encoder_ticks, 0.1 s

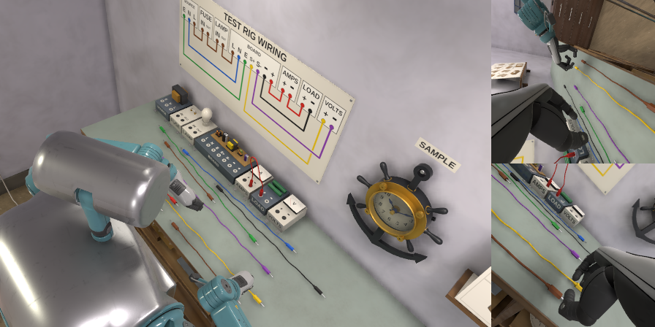R joints 39 43 -73 138 3 -94 77, 363 -134 40, 6 -1 -100, 100 2 6, 10, tips 17 29 106, 18 64 107, 6 43 74. L joints 33 57 -38 137 57 -58 -40, 416 153 136, 56 0 -83, 0 100 0, 16, tips 15 -25 125, 15 -69 125, 6 -43 74. Torso joints 298. Base. Camera -49 -419 1136, 52 44 -73, 74 -65 13
2491,2532,1214,3619,2077,974,2922,10,17,29,106,18,64,107,6,43,74,2421,2692,1616,3603,2692,1392,1594,16,15,-25,125,15,-69,125,6,-43,74,298,0,0,2048

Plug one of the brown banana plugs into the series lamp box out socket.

2460,2532,1200,3578,2034,1016,2941,10,18,29,106,18,65,107,6,44,75,2422,2691,1616,3603,2692,1392,1593,16,15,-25,125,15,-68,125,6,-44,74,298,0,0,2048
